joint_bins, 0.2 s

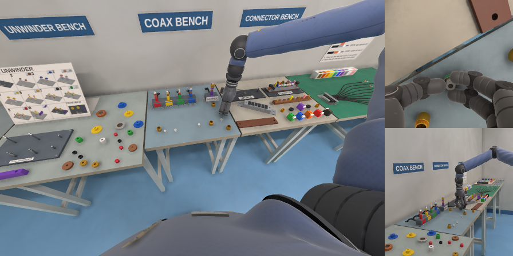R joints 118 49 -128 114 -68 14 4, 681 -324 15, -6 4 -100, -84 54 7, 3, tips 0 -16 159, 15 11 161, -15 9 160. Torso joints 554. Base. Camera 132 -20 566, 63 -11 -77, -18 -98 0

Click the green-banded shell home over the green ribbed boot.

129 127 129 128 127 130 129 0 128 130 126 128 126 126 128 126 127 128 128 128 128
